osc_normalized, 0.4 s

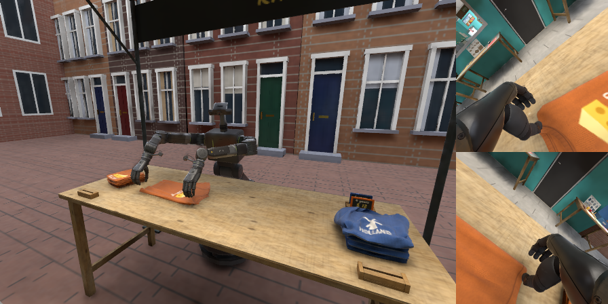R 676 -269 72, 0 0 -100, 100 0 0, 40, tips 15 20 124, 21 75 125, 4 75 125, -13 75 122, -28 77 109. L 691 104 71, 0 0 -100, -100 0 0, 40, tips 15 -20 124, 21 -74 125, 4 -74 125, -13 -75 122, -28 -77 109. Base. Camera 1568 746 545, -88 -41 -22, -42 91 0

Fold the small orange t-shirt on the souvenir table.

[-0.322, 0.006, 0.252, 0.000, 0.000, 0.000, -0.05, -0.001, -0.033, 0.000, 0.000, 0.027, 0.000, 0.000, 0.028, 0.001, 0.000, 0.029, 0.000, 0.004, 0.028, 0.001, -0.305, 0.001, 0.252, 0.000, 0.000, 0.000, -0.04, -0.001, 0.033, 0.000, 0.000, -0.029, 0.000, 0.000, -0.029, 0.001, 0.000, -0.029, 0.000, 0.006, -0.031, 0.001, 0.000, 0.000, 0.000]
